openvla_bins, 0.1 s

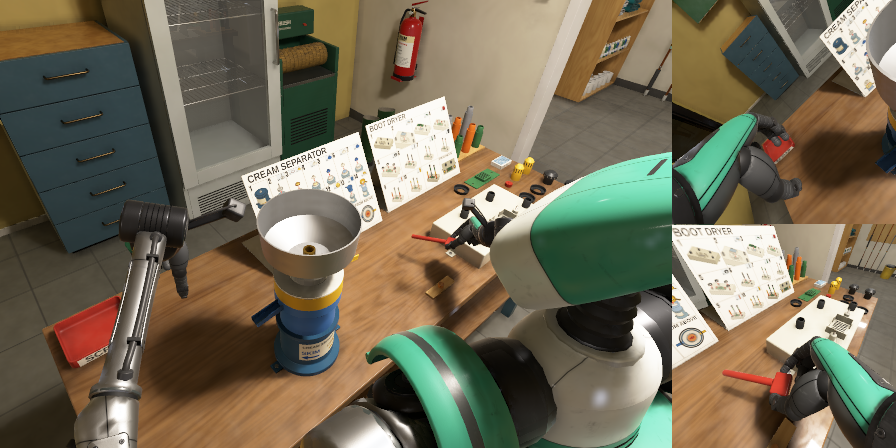R 320 46 1125, -51 46 72, 48 -54 69, 19, tips 15 23 124, 15 70 125, 6 44 66, -10 42 59, -21 41 53. L -264 86 679, -6 77 64, 51 57 -64, 57, tips 15 -11 124, 24 -83 125, 6 -83 125, -10 -40 66, -21 -39 60. Camera 1586, 6 -77 -64

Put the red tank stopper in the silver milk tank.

124 121 118 127 121 115 10 128 128 128 128 128 128 128 128 128 128 128 128 128 128 128 128 128 128 128 128 128 150 128 128 128 128 128 128 128 128 128 128 128 128 128 128 128
